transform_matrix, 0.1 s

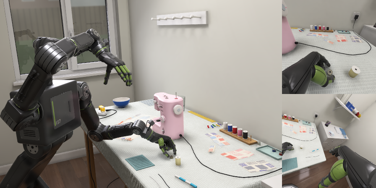R 356 65 464, 0 0 -100, 100 0 0, 96, tips 15 -12 123, 21 106 124, 4 106 125, -13 107 122, -28 104 102. L 507 328 25, 55 -35 -76, -54 -84 1, 18, tips 15 -24 125, 15 -71 126, 6 -43 74, -10 -40 66, -22 -39 60. Camera 939 -1101 718, -37 90 -23, 93 36 -6
right matrix: 0.001 1.000 -0.002 0.356 1.000 -0.001 -0.001 0.065 -0.001 -0.002 -1.000 0.464; gripper: 0.096; thumb: 0.015 -0.012 0.123; index: 0.021 0.106 0.124; middle: 0.004 0.106 0.125; ring: -0.013 0.107 0.122; little: -0.028 0.104 0.102
left matrix: 0.644 -0.535 0.546 0.507 -0.404 -0.845 -0.351 0.328 0.649 0.005 -0.761 0.025; gripper: 0.018; thumb: 0.015 -0.024 0.125; index: 0.015 -0.071 0.126; middle: 0.006 -0.043 0.074; ring: -0.010 -0.040 0.066; little: -0.022 -0.039 0.060

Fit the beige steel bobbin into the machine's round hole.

right matrix: 0.001 1.000 -0.001 0.355 1.000 -0.001 -0.001 0.065 -0.001 -0.001 -1.000 0.464
left matrix: 0.645 -0.535 0.545 0.506 -0.404 -0.845 -0.351 0.329 0.648 0.006 -0.761 0.023; gripper: 0.019; thumb: 0.014 -0.023 0.125; middle: 0.006 -0.044 0.075
